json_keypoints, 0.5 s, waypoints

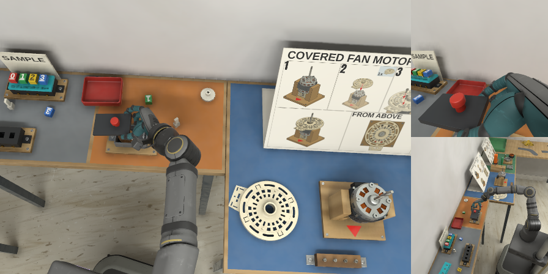R 534 89 103, -19 75 -64, 97 25 1, 35, tips 12 8 104, 13 72 105, 5 38 53. Base. Camera 227 -179 959, 36 7 -93, 29 -96 4
{"arm": {"points": [556.8, -0.1, 179.5, 507.4, 82.4, 102.8, 560.2, 96.3, 103.1], "thumb": [12.4, 7.5, 104.5], "index": [13.0, 71.9, 105.3], "middle": [5.2, 37.7, 52.9]}, "base": [0.0, 0.0, 0.000]}

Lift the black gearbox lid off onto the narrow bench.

{"arm": {"points": [533.1, 88.4, 140.3, 491.5, 171.6, 62.0, 529.6, 181.7, 62.3], "thumb": [13.8, 30.8, 101.4], "index": [14.7, 48.8, 102.1], "middle": [5.2, 37.7, 52.7]}, "base": [0.0, 0.1, 0.000]}
